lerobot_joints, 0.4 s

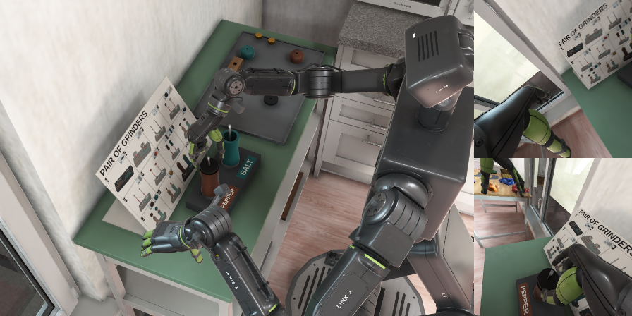R joints 58 11 -47 78 67 -74 9, 531 57 963, -27 26 -93, 70 71 0, 35, tips 15 13 124, 14 81 126, 7 44 65, -10 42 58, -22 41 52. L joints 32 59 -9 114 56 -90 25, 475 369 1025, 0 0 -100, -100 0 0, 96, tips 15 12 123, 21 -106 124, 4 -106 125, -13 -107 122, -28 -104 102. Torso joints 437. Base. Camera 135 848 2085, 23 -58 -78, -93 -36 0
{"right_j1.pos": 58.1, "right_j2.pos": 11.3, "right_j3.pos": -47.2, "right_j4.pos": 77.8, "right_j5.pos": 66.5, "right_j6.pos": -73.8, "right_j7.pos": 8.9, "right_grip.pos": 37, "right_thumb_x.pos": 14.6, "right_thumb_y.pos": 12.6, "right_thumb_z.pos": 124.4, "right_index_x.pos": 14.5, "right_index_y.pos": 81.5, "right_index_z.pos": 125.5, "right_middle_x.pos": 6.5, "right_middle_y.pos": 44.1, "right_middle_z.pos": 64.9, "right_ring_x.pos": -9.9, "right_ring_y.pos": 41.6, "right_ring_z.pos": 57.7, "right_little_x.pos": -21.7, "right_little_y.pos": 41.2, "right_little_z.pos": 52.3, "left_j1.pos": 31.9, "left_j2.pos": 59.0, "left_j3.pos": -8.7, "left_j4.pos": 113.7, "left_j5.pos": 56.2, "left_j6.pos": -90.4, "left_j7.pos": 24.7, "left_grip.pos": 100, "left_thumb_x.pos": 15.0, "left_thumb_y.pos": 12.0, "left_thumb_z.pos": 123.1, "left_index_x.pos": 21.1, "left_index_y.pos": -105.6, "left_index_z.pos": 124.2, "left_middle_x.pos": 4.0, "left_middle_y.pos": -106.2, "left_middle_z.pos": 125.3, "left_ring_x.pos": -12.6, "left_ring_y.pos": -106.9, "left_ring_z.pos": 121.5, "left_little_x.pos": -28.1, "left_little_y.pos": -104.4, "left_little_z.pos": 102.2, "t1.pos": 436.5, "forward.pos": 0.0, "left.pos": 0.0, "turn_left.pos": 0.0}

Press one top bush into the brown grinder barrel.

{"right_j1.pos": 58.1, "right_j2.pos": 11.3, "right_j3.pos": -47.2, "right_j4.pos": 77.7, "right_j5.pos": 66.6, "right_j6.pos": -73.8, "right_j7.pos": 8.8, "right_grip.pos": 26, "right_thumb_x.pos": 14.6, "right_thumb_y.pos": 21.1, "right_thumb_z.pos": 124.4, "right_index_x.pos": 14.5, "right_index_y.pos": 72.5, "right_index_z.pos": 125.5, "right_middle_x.pos": 6.5, "right_middle_y.pos": 44.0, "right_middle_z.pos": 74.1, "right_ring_x.pos": -9.9, "right_ring_y.pos": 39.9, "right_ring_z.pos": 66.2, "right_little_x.pos": -21.5, "right_little_y.pos": 39.0, "right_little_z.pos": 59.8, "left_j1.pos": 31.9, "left_j2.pos": 59.1, "left_j3.pos": -8.8, "left_j4.pos": 113.7, "left_j5.pos": 56.2, "left_j6.pos": -90.4, "left_j7.pos": 24.7, "left_grip.pos": 100, "left_thumb_x.pos": 15.0, "left_thumb_y.pos": 11.9, "left_thumb_z.pos": 123.1, "left_index_x.pos": 21.1, "left_index_y.pos": -105.6, "left_index_z.pos": 124.2, "left_middle_x.pos": 4.0, "left_middle_y.pos": -106.2, "left_middle_z.pos": 125.3, "left_ring_x.pos": -12.6, "left_ring_y.pos": -106.9, "left_ring_z.pos": 121.5, "left_little_x.pos": -28.2, "left_little_y.pos": -104.4, "left_little_z.pos": 102.2, "t1.pos": 436.5, "forward.pos": 0.0, "left.pos": 0.1, "turn_left.pos": 0.0}
